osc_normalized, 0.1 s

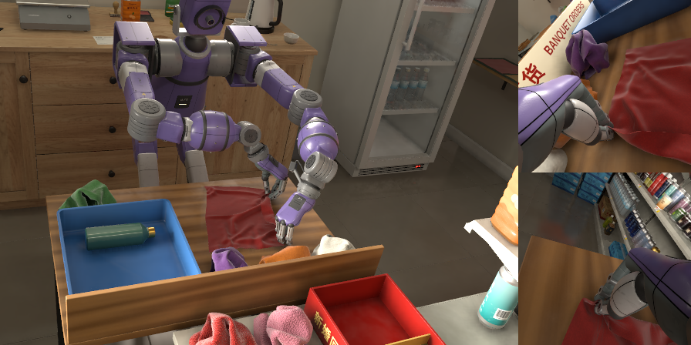R 475 171 16, 0 0 -100, 47 88 0, 0, tips 14 37 125, 21 49 125, 4 48 126, -13 47 122. L 695 105 22, 0 0 -100, -53 85 0, 0, tips 14 -40 125, 19 -50 125, 5 -48 126, -12 -46 122. Base. Camera 1686 -533 927, -75 40 -52, 38 91 16

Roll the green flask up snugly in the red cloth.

[-0.021, -0.011, 0.029, 0.000, 0.000, 0.000, 1.00, 0.000, 0.000, 0.000, 0.000, 0.000, 0.000, 0.000, 0.000, 0.000, 0.000, 0.000, 0.000, 0.003, 0.005, 0.014, 0.000, 0.000, 0.000, 1.00, 0.000, 0.000, 0.000, 0.000, 0.000, 0.000, 0.000, 0.000, 0.000, 0.000, 0.000, 0.000, 0.000, 0.000, 0.000]
